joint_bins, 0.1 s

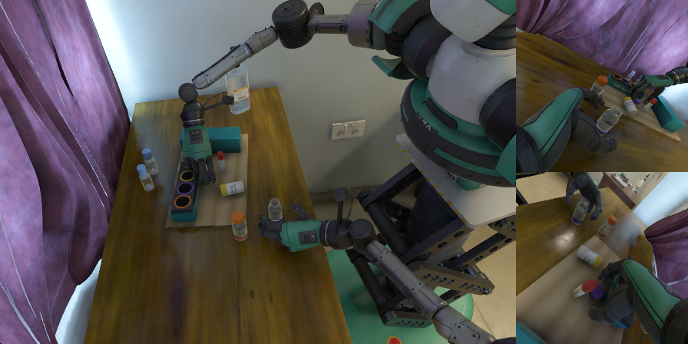R joints 84 56 -97 68 129 -62 -87, 532 -301 794, -1 -1 -100, 12 99 -1, 57, tips 15 10 125, 24 81 125, 6 82 125, -10 40 66, -22 39 60. L joints 44 40 -89 116 146 40 -23, 394 -85 805, 15 -89 -42, -99 -17 1, 69, tips 15 -4 125, 24 -88 125, 6 -88 125, -10 -40 66, -21 -39 60. Torso joints 237. Base. Camera 548 428 1508, -15 -68 -72, -96 27 -6

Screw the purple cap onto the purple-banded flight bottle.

127 127 128 126 128 128 127 131 128 130 128 128 126 128 128 126 128 128 128 128 128 128 128 128 127 128 128 128 129 128 164 128 127 128 128 130 128 128 130 128 128 128 128 128 128 128 128 128 128 128
